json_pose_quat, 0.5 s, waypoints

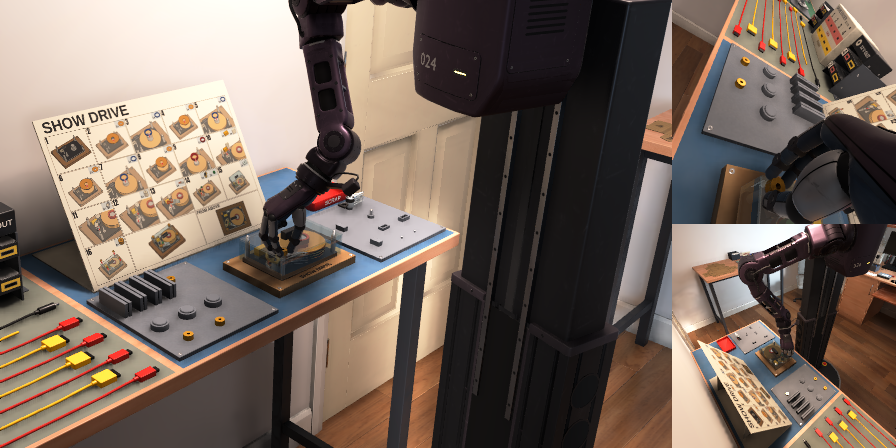R 138 -344 75, 0 0 -100, 98 -20 1, 9, tips 12 27 105, 21 47 106, 4 50 106, -9 36 47, -18 35 43. Base. Camera 859 833 754, -52 -74 -41, -83 55 6
{"arm": {"position": [0.138, -0.344, 0.075], "rotation": [0.003, 0.775, 0.633, 0.000], "gripper": 0.009, "thumb": [0.012, 0.027, 0.105], "index": [0.021, 0.047, 0.106], "middle": [0.004, 0.050, 0.106], "ring": [-0.009, 0.036, 0.047], "little": [-0.018, 0.035, 0.043]}, "base": [0.000, 0.000, 0.000]}

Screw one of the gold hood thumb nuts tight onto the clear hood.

{"arm": {"position": [0.138, -0.345, 0.075], "rotation": [0.004, 0.862, 0.507, -0.004], "gripper": 0.000, "thumb": [0.014, 0.037, 0.101], "index": [0.019, 0.044, 0.104], "middle": [0.004, 0.046, 0.104]}}
